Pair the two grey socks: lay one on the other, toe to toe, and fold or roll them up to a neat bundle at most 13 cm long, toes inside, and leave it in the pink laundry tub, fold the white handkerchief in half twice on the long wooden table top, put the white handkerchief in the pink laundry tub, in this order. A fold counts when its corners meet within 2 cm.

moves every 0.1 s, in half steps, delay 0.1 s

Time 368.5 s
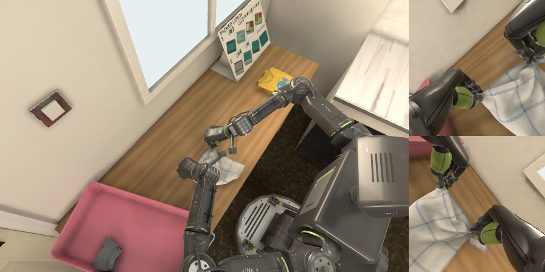C559 R508726370499600501402499521000t514540625i523549625m505549626r487547622l472549609e597674407 L483726338499600501575501434000t515460625i522448626m504451626r487452622l472452609e495658246

R459534534500480500500 L459532534
R461532532500480500500e484518489 L461532532500498500500
R464528531499482502500e486512490 L464528529499496502500
R471520527501486502500e486512490 L470520524501496502500
R477514520501490502500 L476514518
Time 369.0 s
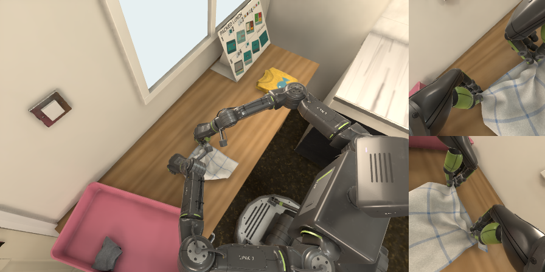C559 R496735379499600500400499503000t514540625i523549625m505549626r487547622l472549609e593679405 L472735347499600501576501435000t515460625i522448626m504451626r487452622l472452609e494663256

R489506509499494502500 L488506511
hold
hold
hold
L501498498
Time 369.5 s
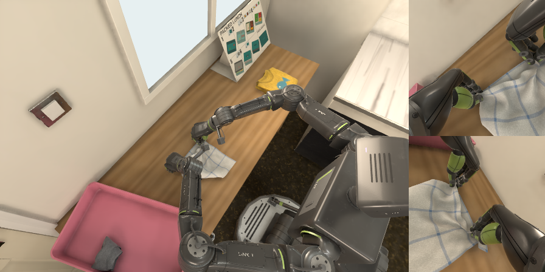C559 R494737381498600500400498499000t514540625i523549625m505549626r487547622l472549609e592681403 L469737349499600501577502436000t515460625i522448626m504451626r487452622l472452609e494665259

hold
R506492495 L508490494
R514480487500504500500 L519474487
R525466478500508500500 L530458476e502474473
R534458468500510500500 L541446466500502500500e504466466
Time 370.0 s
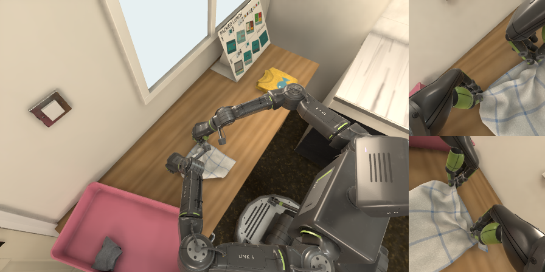C559 R496734380499600500400499501000t514540625i523549625m505549626r487547622l472549609e592680404 L471733347499600502577502436000t515460625i522448626m504451626r487452622l472452609e494664257

R539452466500510500500 L547438462e506464458
R540452464500512500500 L549436460498502499500
R538450463500512500500 L552434459498502499500
R537454465501512498500 L550436458498502499500
R537454465501514498500 L550436458498502499500
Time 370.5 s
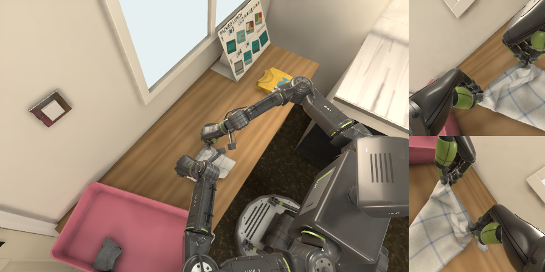C559 R506722370498600500401498512000t514540625i523549625m505549626r487547622l472549609e597673407 L484717336498600502576502435000t515460625i522448626m504451626r487452622l472452609e496655245

R538454463500514500500 L550438457498502499500e514470458
R538456463500514500500 L550438457500502500500e517470457
R535458465500514500500 L550438458
R531462465501512498500 L547444460498502499500
R524468468501508498500 L540452464
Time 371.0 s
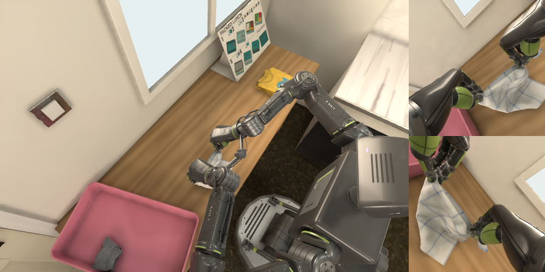C559 R515710360498600501403498525000t514540625i523549625m505549626r487547622l472549609e597665406 L498700325498600502575503434000t515460625i522448626m504451626r487452622l472452609e500648233

R518476474501506498500 L532462470
R514482479498504499500 L526470476
R511486484500502500500e494484492 L517480484
R506492493500502500500 L511488493
hold
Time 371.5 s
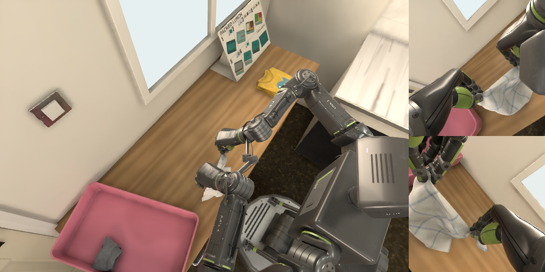C559 R519705354498600501404498529000t514540625i523549625m505549626r487547622l472549609e595661404 L504692319499600502575502433000t515460625i522448626m504451626r487452622l472452609e503645227

hold
hold
hold
hold
L504498501
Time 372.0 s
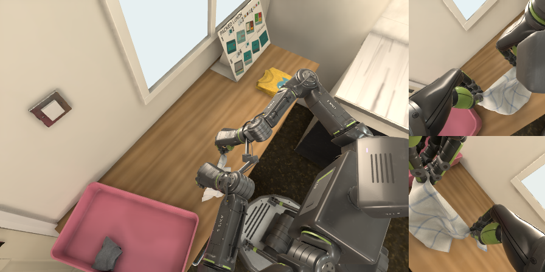C559 R519705354499600500404499530000t514540625i523549625m505549626r487547622l472549609e595660404 L505692319499600502575502433000t515460625i522448626m504451626r487452622l472452609e504645227

hold
hold
L504498501
hold
hold
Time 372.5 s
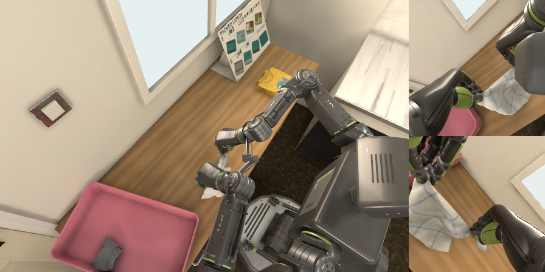C559 R519705354499600500404499530000t514540625i523549625m505549626r487547622l472549609e595660404 L505693319499600502575502433000t515460625i522448626m504451626r487452622l472452609e503645227

hold
hold
hold
hold
hold
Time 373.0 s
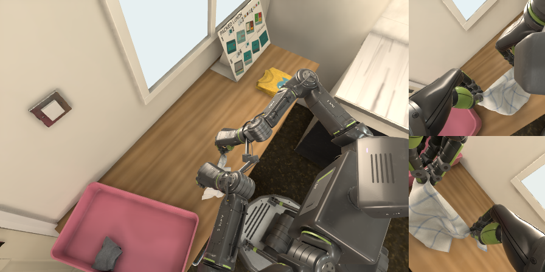C559 R519705354499600500404499530000t514540625i523549625m505549626r487547622l472549609e595660404 L505693319499600502575502433000t515460625i522448626m504451626r487452622l472452609e503645227

hold
hold
R497500512500498500500 L490504514
R491500524500496500500 L477512529e493498523
R487502536500496500500 L468520538e491500531
R485504537500494500500 L464522544e489504536
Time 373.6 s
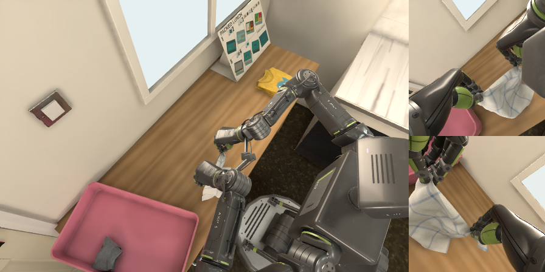C559 R517705357499600500404499528000t514540625i523549625m505549626r487547622l472549609e596661405 L502694322499600501575502433000t515460625i522448626m504451626r487452622l472452609e503645230

R483506537500492500500 L464524544
R481506536499494502500 L464524544
R479508537499494502500 L464526544
R477514537502492501500 L464528544
R475520536502492501500 L465532540
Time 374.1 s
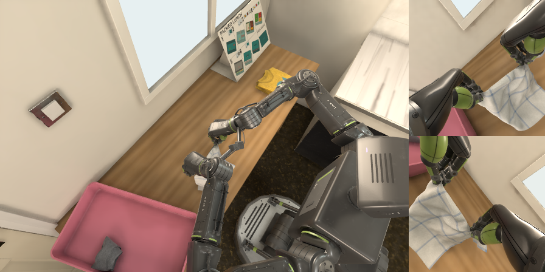C559 R512708367499600500403499522000t514540625i523549625m505549626r487547622l472549609e598664407 L491701334499600501574502433000t515460625i522448626m504451626r487452622l472452609e499647241

R473524534499492502500 L466536538
R473528534499492502500 L468538537e493514538
R473530534500492500500 L469540535502500501500
R472534531500492500500 L469542533
R471536529499492502500e489520495 L470544531500498500500
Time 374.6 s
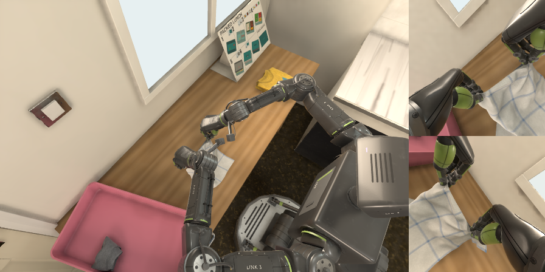C559 R504715377499600500401499514000t514540625i523549625m505549626r487547622l472549609e597670407 L481712344499600501574502433000t515460625i522448626m504451626r487452622l472452609e497652251

R471538529501490502500 L469546528
R473538529502490501500 L471546527502498501500
R471540529500490500500 L471548527502498501500
R471540527499490502500 L469546526502498501500
R474540526499490502500 L472546525502496501500
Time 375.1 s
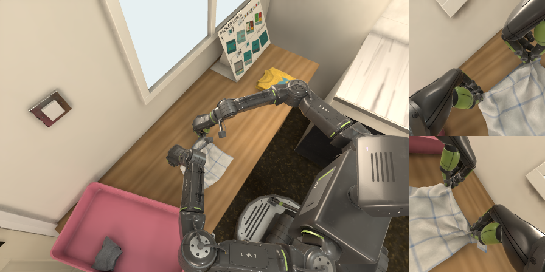C559 R495726385499600500400499505000t514540625i523549625m505549626r487547622l472549609e593677405 L472725352499600501575501434000t515460625i522448626m504451626r487452622l472452609e495660260

R474538524499490502500 L474542524
R479530521502490501500 L478534518500498500500
R485522514502492501500 L484526512500498500500
R491510508 L492512506
R499502502499498502500
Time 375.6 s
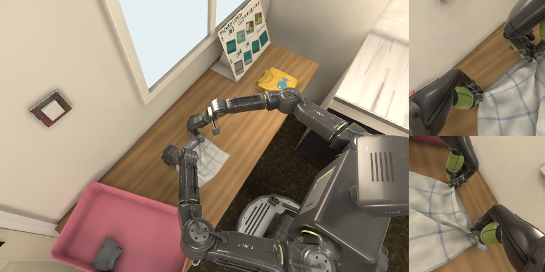C559 R488736391499600500400499496000t514540625i523549625m505549626r487547622l472549609e588683400 L465736358499600501577501436000t515460625i522448626m504451626r487452622l472452609e495667268

hold
hold
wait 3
L501498498
hold
hold
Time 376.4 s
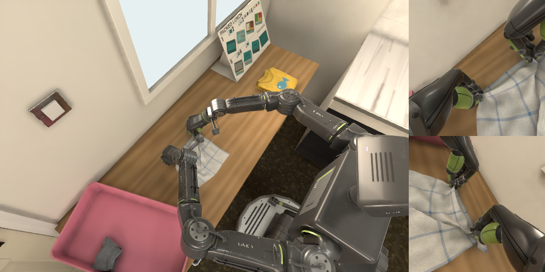C559 R488737391498600500400498495000t514540625i523549625m505549626r487547622l472549609e588684400 L464737358499600501577502436000t515460625i522448626m504451626r487452622l472452609e495668268

hold
R502502501 L500502500
R499506504 L498508501
R499510504 L498510501e503500511
R499508504 L498508501e502502507
Le501502502
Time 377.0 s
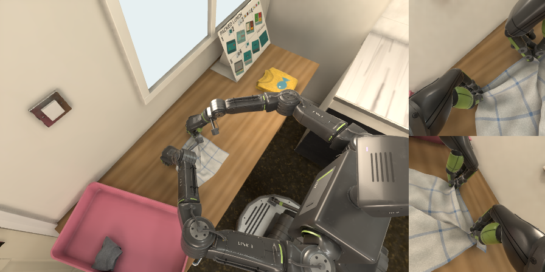C559 R487738392498600500400498495000t514540625i523549625m505549626r487547622l472549609e588685400 L463739358499600501577501436000t515460625i522448626m504451626r487452622l472452609e495668269

R502500501
L501500498
hold
Rt504530486m500490495r500501500 Lt503470486l500499500
Rt503518492i498494497m499499497r499508501l498506501 Lt502482492i498508496m500500498r500493501l498494501
Rt502495498i500514502m500512500r499519501l498516502 Lt500505498i499488501m500488500r499483501l497482502
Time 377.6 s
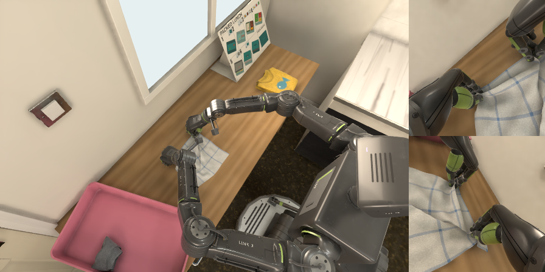C559 R487739392498600500400498495000t514540625i523549625m503549626r487547622l472549609e588686399 L463739358499600501577502436000t515460625i522448626m504451626r487452622l472451609e496668269

Rt501477500i499526501m500526500r498527500l500526500 Lt500522500i499479500m500476501r500474500l499476501
Rt502474500i499525499m501525500r500521499l501520499 Lt500526501i500480500m500474500r500481500l501481499
R502498499i498522497m501515499r502511499 Lt500519500i500479498r501491499l502490499
Rt500493500i499509498m501505499r502505499l502506499 Lt500508500i500485498m500489499r501494499l502492499
Ri500501500r501502500 Li500495499m500497500
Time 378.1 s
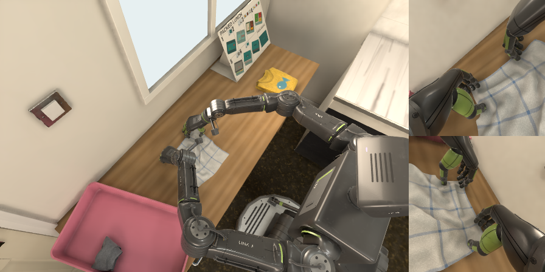C559 R487739392498600500400498495045t515517624i521578624m504576625r487575622l471576609e588686399 L463739358499600501577502436044t515482624i521423625m504423625r487427622l471425610e495668269

Rl501503500 Lt500503500i500502501m500500501
Ri500497501 Li500505501m500502500
Lm500502500
R501498502 L500500500t500495500i500501500m500501500r500503500l500504500
R501498504 L498500501t500489500i500502500m500501500
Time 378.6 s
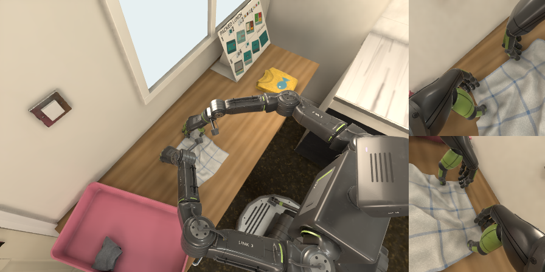C559 R487739392498600500400498495045t515517624i521577625m504576625r488577622l473579609e588686400 L463739358499600501577502436047t515484624i521423625m504423625r488423622l472421610e495668269

R501498504 L496500501t501485498i500504499m500502499r500503500
R503498505 L496500501m500503499r500503500l500502500
R503500505 L496500501t500495499i500503500m500503500r500504500l500503500
R502498507 L497498503t500501501i500501501
R500498506t500501500 L498498501t499503502r500503500l500503500
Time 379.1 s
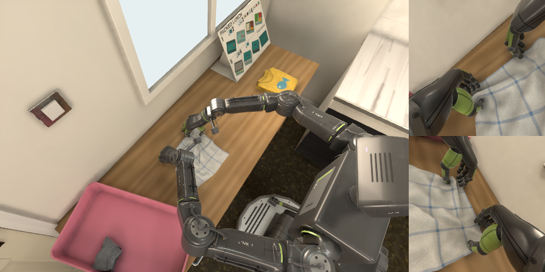C559 R487739394498600500400498495045t515517624i521576625m504576625r488577622l473579609e588686399 L461739358499600501577502436028t516470623i521428625m504427624r488429622l472426610e496669270

R501500504500500500500 L496498501m500501501r500503500l500503500
R501500504 L496500501m500502500r500503500l500503500
R502500507 L496500501i500501500r500503500l500503500
R502500507 L496500501m500502500
R502500507t499500500 L494500500
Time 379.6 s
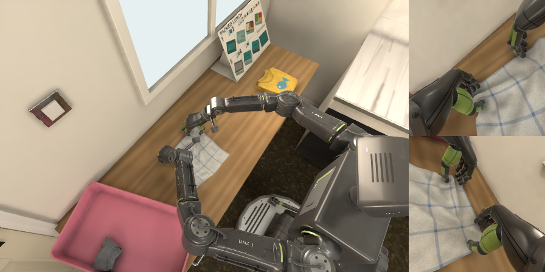C559 R487739396498600500400498495044t516517624i521576625m504576625r488577622l473579609e587686399 L460739359499600501577502436030t515473624i521428626m504429625r488433622l472431610e496669271

R501500504 L496500501r500501500l500501500
R501500504 L496502501
R503500505 L496502501r500501500
R502500507t499499500 L496502501l500501500
R502500507 L496502501
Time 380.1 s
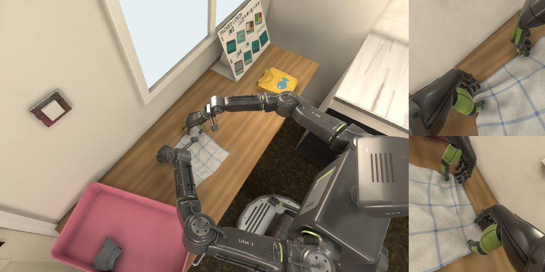C559 R487739397498600500400498495044t515517624i521576625m504576625r488577622l473579609e587686399 L458739359499600501577502436029t515474624i521429625m504430625r488434621l472432610e496670271

R501500504 L496502501
R501496502 L496498499
R502490501 L499492498
R502472501e501482502 L501474498
R505452497e498470506 L505452497
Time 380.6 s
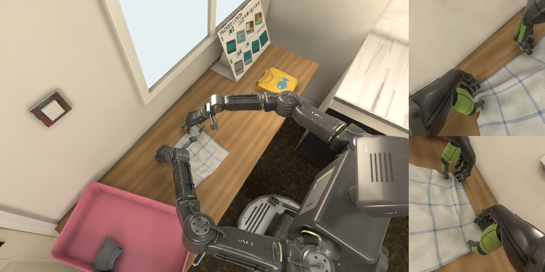C559 R487738398499600500400499495045t515517624i521576625m504576625r488577622l473579609e587686399 L457738359499600501577501436029t515473624i521429625m504430625r488435621l472433610e496670272

R522432490 L515432484t500510500i500495500m500493500r500490500l501489500
R539424482 L529424467
R553430476 L538430457m500495500r500490500l500491499e498454449
R557450471 L543448454
R537474482 L527472471
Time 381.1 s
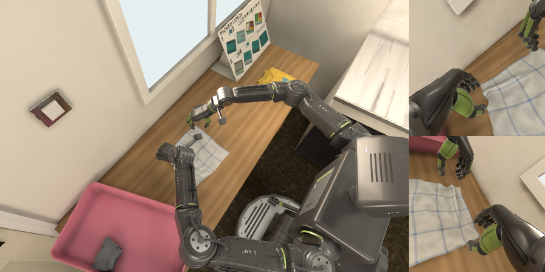C559 R496721394498600500400498495045t515517624i521576625m504576625r488577622l473579609e594677405 L463722352499600502577502436044t515483624i521424626m504423625r488424622l473422609e495660263

R512492493 L509490490l500499500
R500500500
L502500501
hold
hold
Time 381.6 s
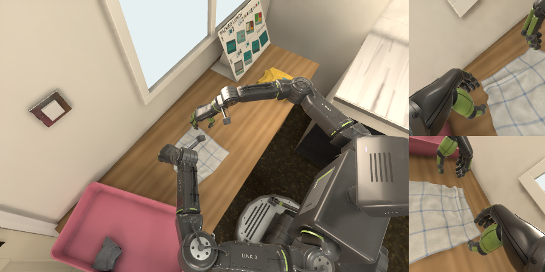C559 R498720393498600500400498495045t515517624i521576625m504576625r488577622l473579609e598675408 L466720350499600501577502436045t515483624i521424626m504423625r488423622l472421609e495658258

R502496499
R502496499 L502496499
hold
L502498499
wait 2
R506500495500510500500t501503500i500499500r500499500l500498500 L504502499500502500500t500496500i500502500m500501500r500502500l500502500
R507504492500524500500t501510499i500495500m500498500 L504504499500506500500t500491499i500505500m500502500
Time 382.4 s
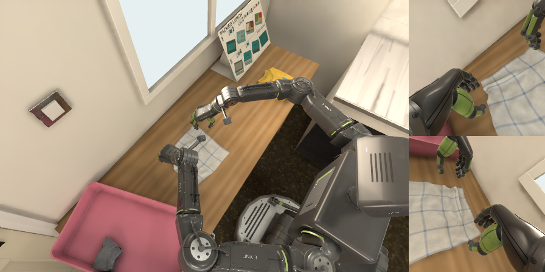C559 R498719393498600500400498495045t515517624i521576625m504576625r488577622l473579609e598675408 L466719350499600501577502436045t515483624i521424626m504423625r488423622l472421609e496658258

R508508488500532500500t500504500i500498500m500499500r500499500 L507506498499508502500t500496500i500502500m500501500
R510510486500538500500t500498500i500501500 L507508498499508502500t500502500i500499500
R511510484501540498500i500502500e492486493 L506510500500508500500
R509510484501540498500t500497500 L506510500500508500500e499506498
R509510484500540500500e484498491 L507508498500508500500
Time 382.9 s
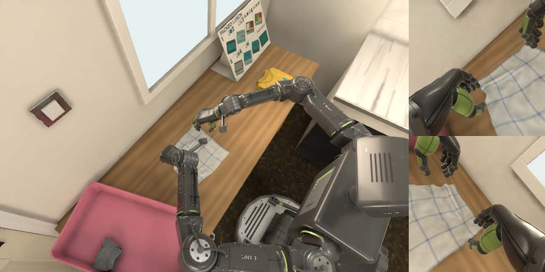C559 R500722390499600500403499525041t515519624i521575625m504575625r488576622l473578609e598673407 L467722350499600501572502431040t515480624i521425626m504425625r488424622l472422609e495660257

R508506486500540500500e479504487 L506506500502508501500
R510516486499540498500e477506485 L507516498500508500500
R511514484500538500500e479502486 L509516498500508500500
R507518490500530500500 L506518500
R506534493500518500500 L504534499500504500500
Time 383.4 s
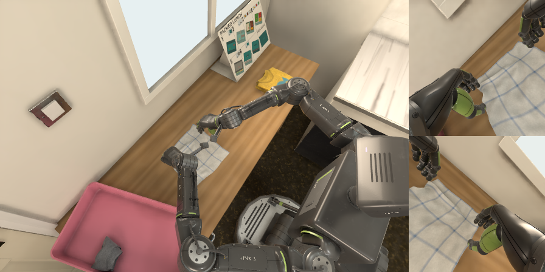C559 R502725386499600500419499559042t515519624i521575625m504575625r488576622l473578609e593672404 L468726350499600501567502426042t515481624i521425626m504425625r488424622l472422609e495661256

R503536497500508500500 L502534501
R502528499 L502526501
R502512499 L504512499
L504502499
R502498499
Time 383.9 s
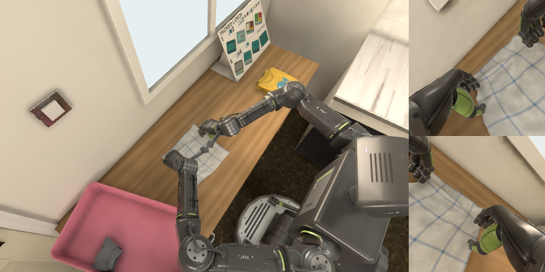C559 R503733385500600500425500566042t515519624i521575625m504575625r488576622l473578609e591676403 L469734350499600501565502424042t515481624i521425626m504425625r488424622l472422609e494665257

hold
hold
hold
R502498501 L500498500
R501498502 L499498502
hold
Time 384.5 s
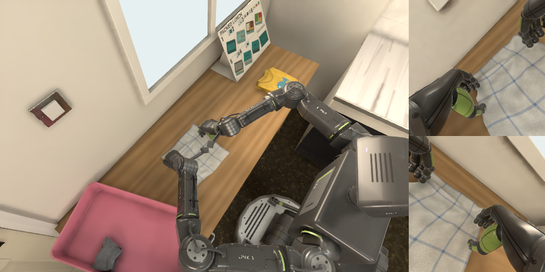C559 R503733385500600501424499566042t515519624i521575625m504575625r488576622l473578609e591676403 L469734350499600501566502424042t515481624i521425626m504425625r488424622l472422609e494665257

hold
hold
R499514502 L504512501
R499528504 L504526501
R499528502 L504528501
R500518500 L502520501
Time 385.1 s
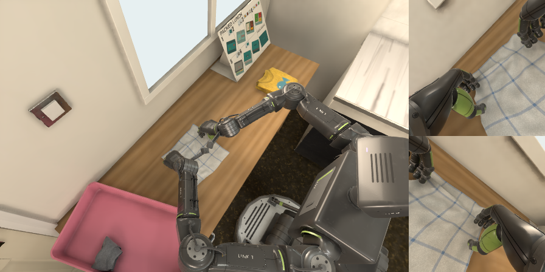C559 R503737386500600501425499566042t515519624i521575625m504575625r488576622l473578609e591678403 L469737350499600501565502424042t515481624i521425626m504425625r488424622l472422609e494667258

R502510499 L502510499
L502504499
R502502501
R502502501
hold
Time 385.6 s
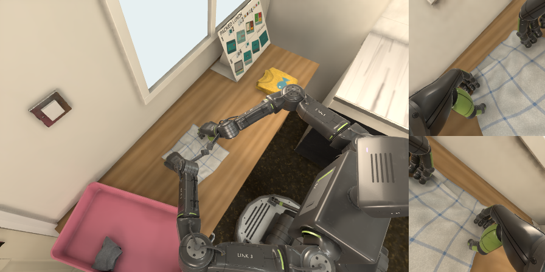C559 R502739386500600501424499566041t515519624i521575625m504575625r488576622l473578609e590680402 L469739350499600502565502424041t515481624i521425626m504425625r488424622l472422609e494668258

hold
Rt500504500i500495500m500496500r500495500l500496500 Lt500495500i500505500m500505500r500505500l500506500
hold
Rt500504500i500495500m500495500r500495500l500496500 Li500506500r500505500l500505500
Rt500504500i500495500m499496500r500495500l500496500 Lt500496500i500506500m500504500r500505500l500505500
Ri500495500m499496500r500495500l500495500 Lt500496500i500506500m500504500r500505500l500505500
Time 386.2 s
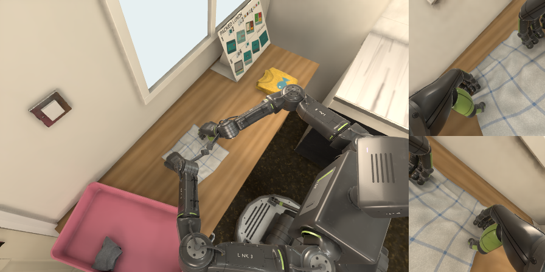C559 R502739386500600500424500566034t515521624i521570625m504571625r488570622l472573609e590680402 L469739350499600501565502424033t515478624i521431626m504429625r488430622l472429609e494668258

Rt500504500i500495500m500495500r500495500l500495500 Lt500496500i500506500m500504500r500505500l500505500
Rt500504500i500495500m500495500r500495500l500495500 Lt500495500i500506500m500504501r500505500l501505500
Rt500504500i500495500m500495500r500495500l500495500 Lt500495500i500506500m500504501r500505500l501505500
Rt500505500i500495500m500495500r500495500l500495500 Lt500494500i500506500m500505500r500505500l500505500
Rt500505500i500494500m500495500r500495500l500494500 Lt500495500i500506500m500505500r500505500l500505500
